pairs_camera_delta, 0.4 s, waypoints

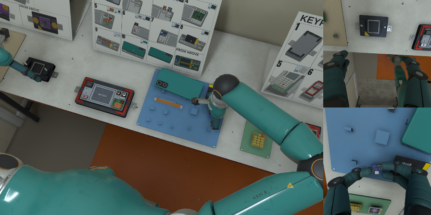R 175 24 972, 1 33 94, 2 -94 33, 18, tips 0 -19 130, 12 16 130, -12 16 131. L -464 -111 895, 2 32 95, 96 26 -11, 126, tips 0 75 145, 12 -74 147, -12 -74 147. Base. Camera 1794, -1 -33 -94

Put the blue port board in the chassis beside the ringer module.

R: position x=+0 y=+1 z=+4 rotation rx=+0.1 ry=+5.1 rz=+14.6 grip=-15 thumb thumb_x=+0 thumb_y=+3 thumb_z=-2 index index_x=+0 index_y=-2 index_z=-1 middle middle_x=+0 middle_y=-2 middle_z=-1 | L: position x=+0 y=+0 z=+0 | base forward=+0 left=+0 turn_left=+0.0
